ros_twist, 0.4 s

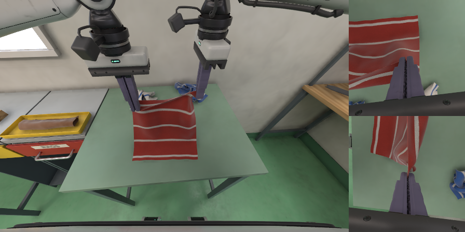R 466 -85 1072, 1 0 -100, 100 9 1, 2. L 420 124 1057, -1 0 -100, -8 100 0, 2. Base. Head 0 48. Camera 149 0 1313, 67 0 -74, 0 -100 0

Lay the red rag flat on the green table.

right_twist: {linear: {x: 0.142, y: 0.014, z: -0.091}, angular: {x: 0.01, y: -0.11, z: 0.00}}
right_gripper: {position: 0.000}
left_twist: {linear: {x: 0.143, y: 0.012, z: -0.087}, angular: {x: 0.00, y: 0.00, z: 0.00}}
left_gripper: {position: 0.000}
cmd_vel: {linear: {x: 0.000, y: 0.000}, angular: {z: 0.000}}
head: {pan: 0.00, tilt: 0.00}
